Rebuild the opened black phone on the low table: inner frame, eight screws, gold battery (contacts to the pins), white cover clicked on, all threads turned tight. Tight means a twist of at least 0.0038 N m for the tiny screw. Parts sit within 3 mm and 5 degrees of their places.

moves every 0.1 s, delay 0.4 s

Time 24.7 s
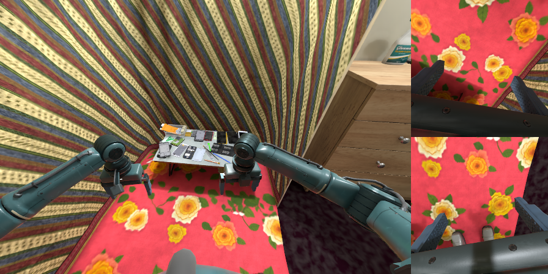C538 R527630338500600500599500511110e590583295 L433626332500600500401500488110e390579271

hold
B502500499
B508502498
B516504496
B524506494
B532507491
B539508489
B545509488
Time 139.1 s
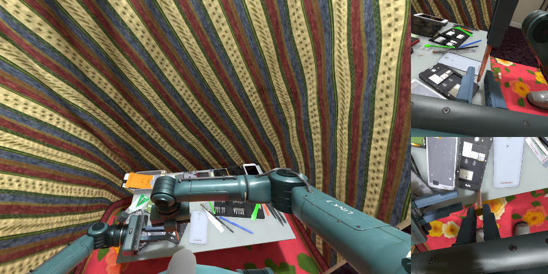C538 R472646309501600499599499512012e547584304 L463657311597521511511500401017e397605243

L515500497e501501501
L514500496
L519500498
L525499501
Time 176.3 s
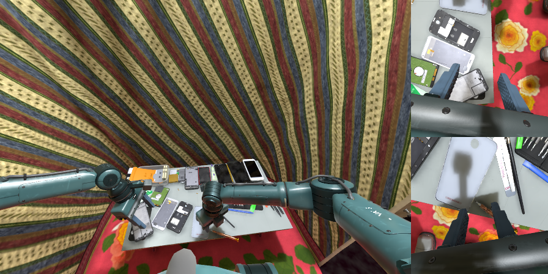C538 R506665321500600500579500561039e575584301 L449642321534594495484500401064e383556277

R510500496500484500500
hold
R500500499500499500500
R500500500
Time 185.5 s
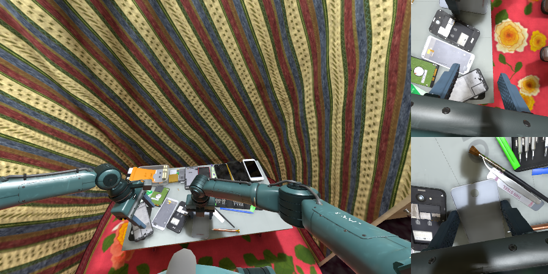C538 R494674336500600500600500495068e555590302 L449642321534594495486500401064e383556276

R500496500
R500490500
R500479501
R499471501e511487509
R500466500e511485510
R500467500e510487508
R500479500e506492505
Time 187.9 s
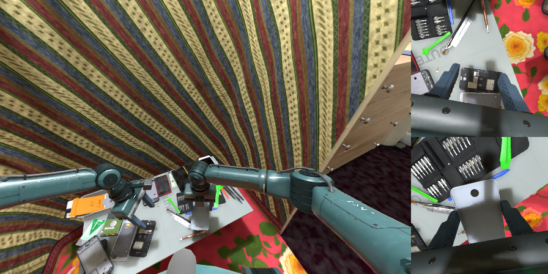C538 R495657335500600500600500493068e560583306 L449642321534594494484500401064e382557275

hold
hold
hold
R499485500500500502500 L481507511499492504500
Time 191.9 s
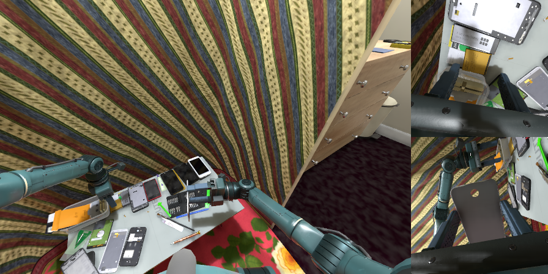C537 R483632333401500488500600500068e574608278 L400660345500600500557500418064e395564281

L500510500
L500504500
hold
hold
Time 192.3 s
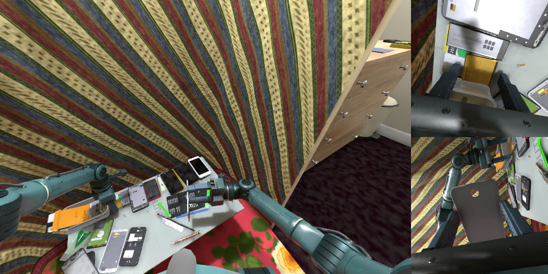C537 R483632333401500488501600500068e574608278 L398671345500600500556500417064e402573283

L499501500
L499502500500500500497
hold
L500500500500499500497
hold
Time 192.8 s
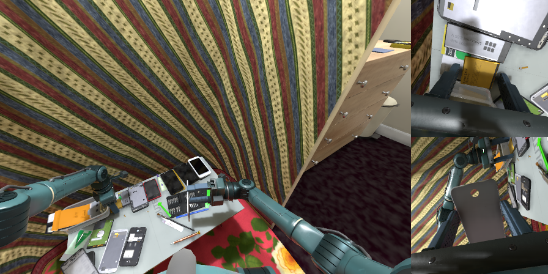C537 R483632333401500488500600500068e574608278 L398673345500600500556500417064e404576283

L500500501500500500497
hold
L500500500500500500497
hold
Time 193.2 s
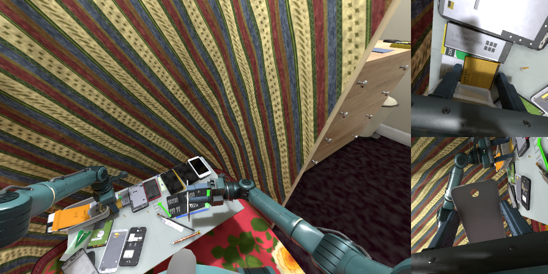C537 R483632333401500488500600500068e574608278 L398673345500600500556500417058e405576283

L500500500
hold
hold
L502491498e489487498
L504481494
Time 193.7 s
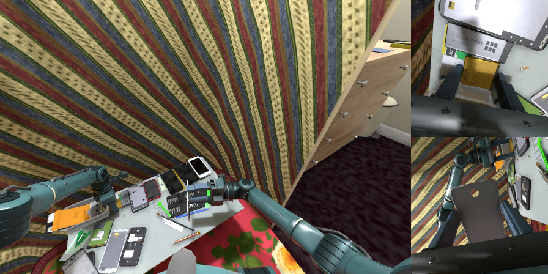C537 R483632333401500488500600500068e574608278 L398673345500600500556500417054e405576283

L508475488500502500500
L514476480500505500500
L520484471500509500500
L525493465499513499500
L527498463499515499500e485488488
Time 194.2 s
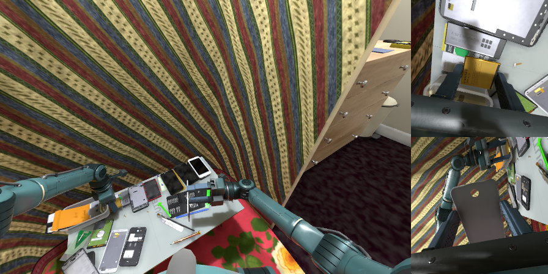C537 R483632333401500488500600500068e574608278 L399668343500600500556500417054e400571283

L528500462500516500500e488489490
L529500462500517500500e491493492
L528501463499517499500e493496493
L525502465499515499500
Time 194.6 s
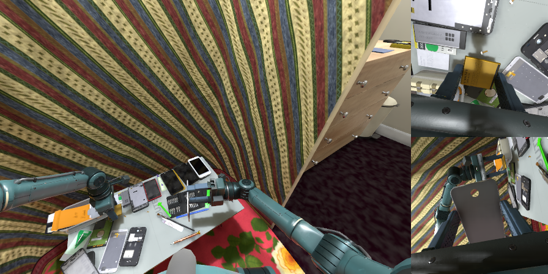C537 R483632333401500488500600500068e574608278 L408662331500600500542500409054e388562276

L523505468499513499500e496505493
L520508473499511500500e498512493
L516510479500509500500
L509507488
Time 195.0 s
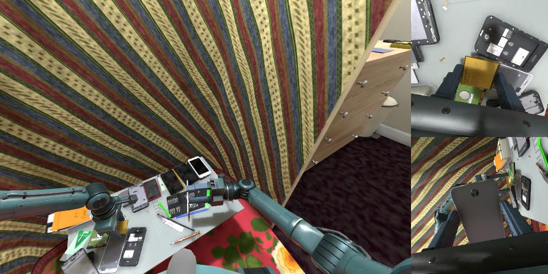C537 R483632333401500488500600500068e574608278 L421662314500600500518500402054e384558272

L503502496
hold
hold
L504506499499500500500
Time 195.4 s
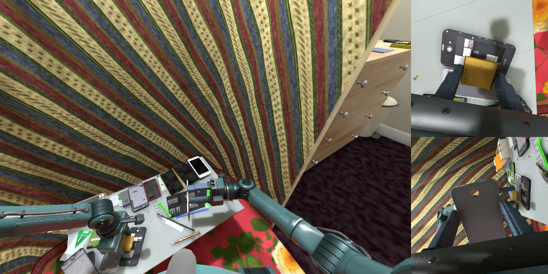C537 R483632333401500488500600500068e574608278 L429666304500600500503500400054e383562269

L508511498499500501500
L508512498
L507510498
L504507499
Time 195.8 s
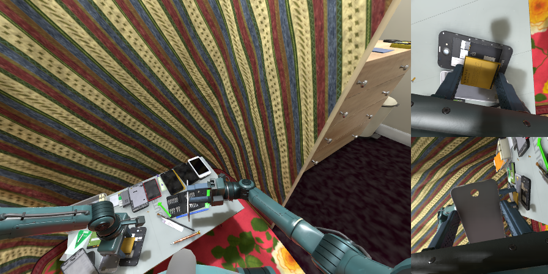C537 R483632333401500488500600500068e574608278 L429666303500600500503500400054e383562269

L502505499
L500504500
L500503500
hold
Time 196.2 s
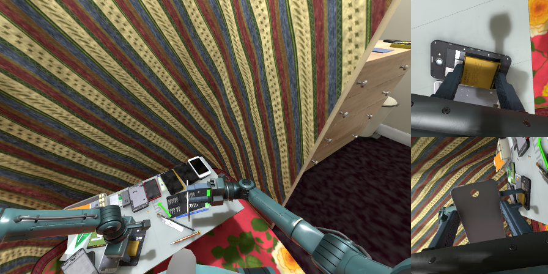C537 R483632333401500488501600500068e574608278 L432671302499600499503499400054e386566271

L500501500500500501505
hold
hold
hold
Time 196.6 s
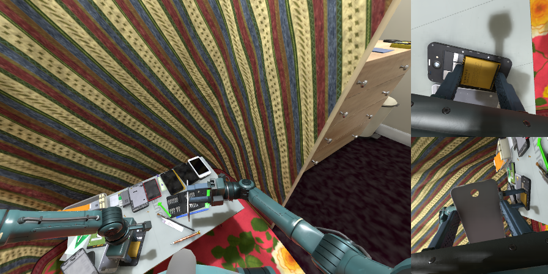C537 R483632333401500488500600500068e574608278 L433672302499600499503499400054e387567272

L500500500
L500496500
L500493500
L500494500
hold
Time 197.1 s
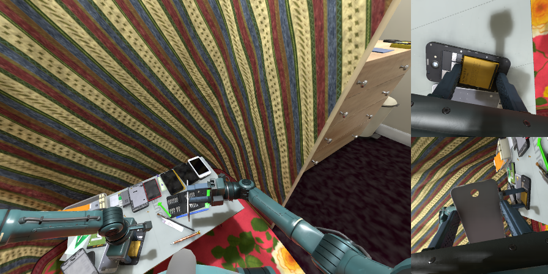C537 R483632333401500488500600500068e574608278 L433673303498600500503500400059e387567272

hold
hold
L499500500500500500466
hold
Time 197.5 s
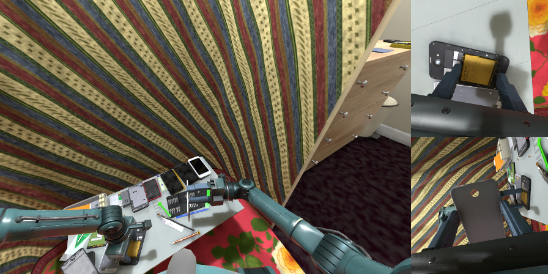C537 R483632333401500488500600500068e574608278 L433670302498600499503499400059e386566272

L500500500
hold
hold
hold
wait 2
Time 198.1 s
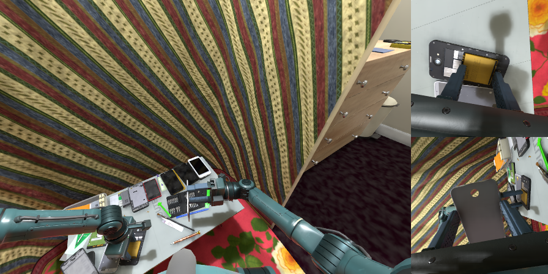C537 R483632333401500488500600500068e574608278 L432670302498600499503499400040e386566271

L500501500500500499500
L499501502501500498500
L499503502
L500504501
L501505500
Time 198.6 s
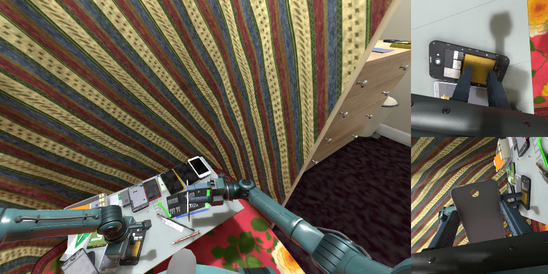C537 R483632333401500488500600500068e574608278 L433670302499600499503499400025e386566271

L500505499
L500505498
L500506497
L500507497
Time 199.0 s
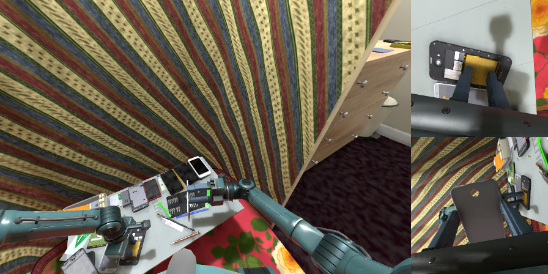C537 R483632333401500488500600500068e574608278 L432672303500600500503500400025e386567271

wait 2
L500505498e502500502
L500502499
L500498499
L500493500
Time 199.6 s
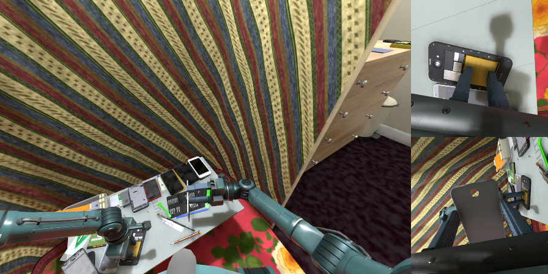C537 R482629337400500490500600500068e572605280 L431670308500600500501500400025e385565277

L500485501
L501479502501501499505
L507477505506505494500
L515477509512511489512
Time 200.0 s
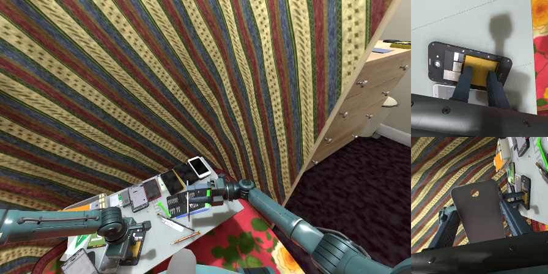C537 R483632333401500488500600500068e574608278 L432672303500600500503500400025e387567271

L522480512518516485500e486491483
L526482514521518482508
L527483514521519480500
L527483513521519480508
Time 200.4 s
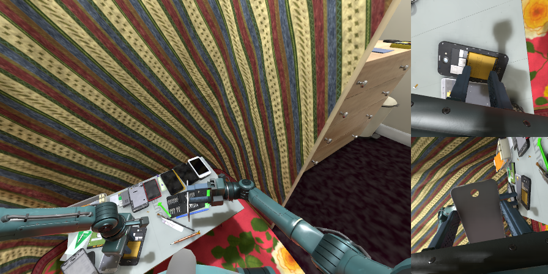C537 R483632333401500488500600500068e574608278 L434664304504600504500504400030e383563269

L527482513522519481500
L526482512522519481507
L526481511522519480500
L526480511522519481508
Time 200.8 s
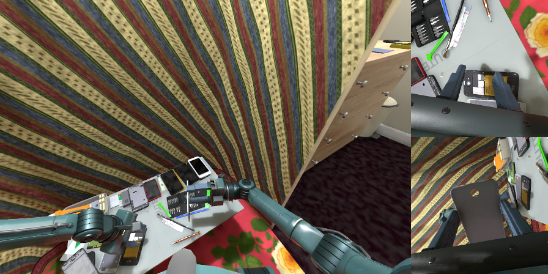C537 R483632333401500488500600500068e574608278 L444656310533590528479535409045e378561261

L526479510522519481500e512506517
L526479508521519480508e513518512
L525479507521520480500e516521513
L524479506521520481508
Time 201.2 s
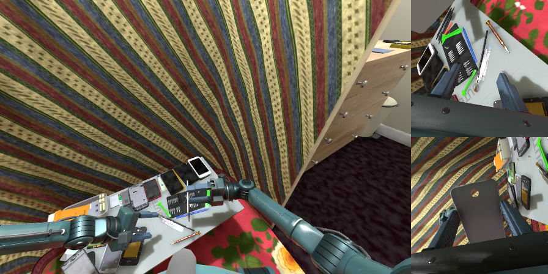C537 R484634333401500489500600500068e574609277 L456649316566564539471570435060e378561263

L523479506521519481500
L521481505520518482500
L513488503512511488500
hold
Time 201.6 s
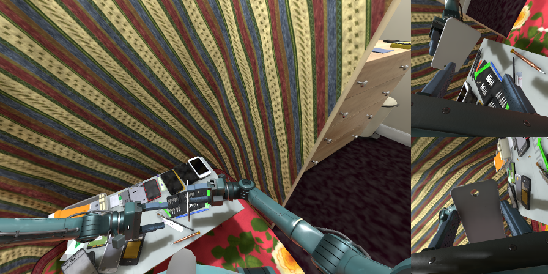C537 R483632333401500488501600500068e574608278 L467639319590529532480593470076e384565269

hold
hold
L513501503501500500500
L525502505502501499500
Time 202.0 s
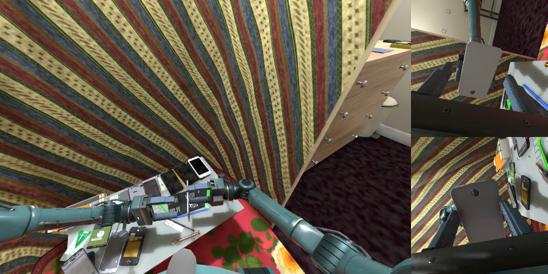C537 R483632333401500488501600500068e574608278 L475632322599501512499600499085e394573276

L525502504
L517501503501500499500
L512501502
L509500501
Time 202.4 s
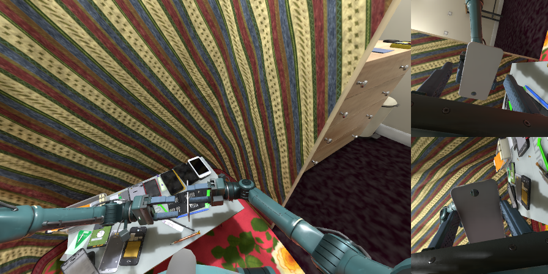C537 R483632333401500488501600500068e574608278 L477632322599500512500600500085e395574277

hold
L502500500
hold
L500500500500500500497
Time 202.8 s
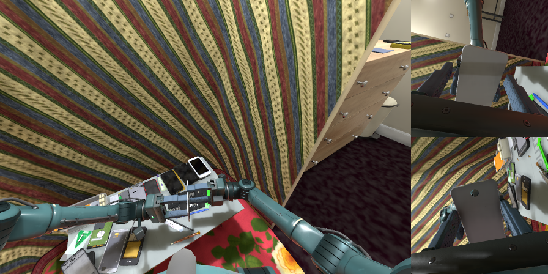C537 R483632333401500488500600500068e574608278 L486633324599498511502600502085e400577279

hold
L500500500500500500497
hold
L500500500500500500497
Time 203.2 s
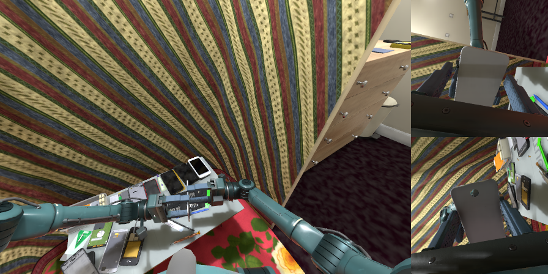C537 R483632333401500488500600500068e574608278 L487633324599498511502600502085e401577280

hold
L500500500500500500497
hold
L500500500500500500497
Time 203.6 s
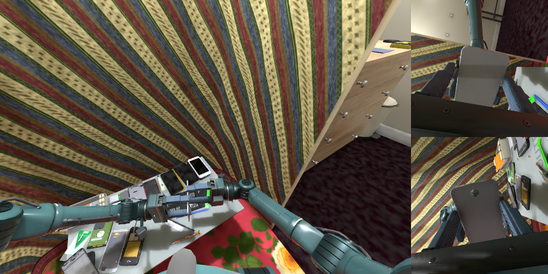C537 R483632333401500488500600500068e574608278 L487633324599498511502600502078e401577280

hold
L500500500500501500497
hold
L500499500500500500500
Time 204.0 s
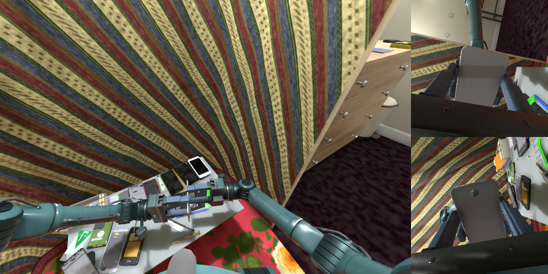C537 R483632333401500488500600500068e574608278 L487633324599498511502600502072e401577280

hold
hold
hold
hold
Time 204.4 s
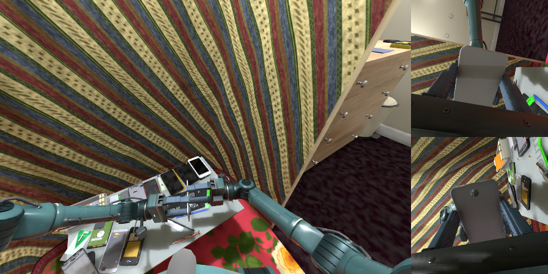C537 R483632333401500488500600500068e574608278 L487633324599499511501600502068e401577280

hold
L500499500
hold
hold
R501501500500500500512
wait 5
